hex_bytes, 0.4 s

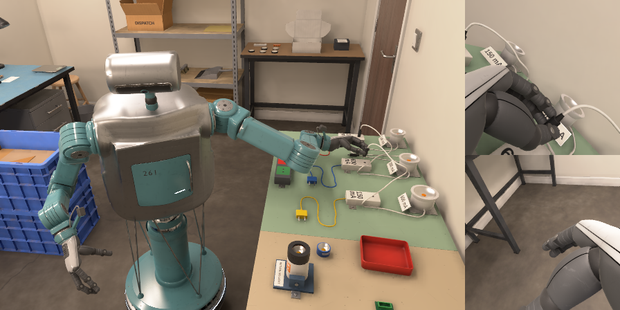R -419 844 784, 73 68 10, -12 26 -96, 96, tips 15 -12 123, 21 106 124, 4 106 125. L 492 719 1248, 68 17 -71, -72 -2 -69, 7, tips 15 -34 125, 24 -57 125, 7 -57 125. Base. Camera 1591, -1 50 87, 100 3 0

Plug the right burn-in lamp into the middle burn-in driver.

80080080080080080000080080080080080080080080080074C7FE8597EF8CC7E6FF7800800800800800800800800800800800800
